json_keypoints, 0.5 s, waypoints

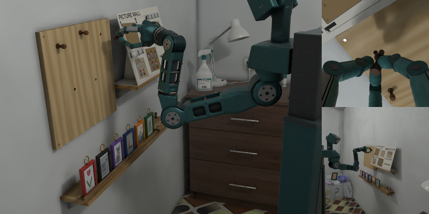R 547 272 1282, 88 47 -5, -43 75 -50, 9, tips 0 -12 152, 11 7 151, -11 7 152. Base. Camera -629 1132 1473, 71 -63 -32, -67 -74 -4
{"arm": {"points": [441.8, 215.1, 1288.1, 553.6, 260.9, 1289.1, 541.2, 282.5, 1274.6], "thumb": [0.0, -11.7, 151.9], "index": [11.4, 6.6, 151.5], "middle": [-11.4, 6.6, 151.5]}, "base": [0.0, 0.0, 0.000]}

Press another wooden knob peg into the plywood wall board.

{"arm": {"points": [464.7, 249.0, 1288.1, 575.5, 296.2, 1290.8, 567.4, 311.6, 1280.9], "thumb": [0.0, 0.5, 145.2], "index": [-3.5, -1.8, 141.8], "middle": [3.3, -2.3, 143.0]}, "base": [0.2, 0.0, 0.000]}
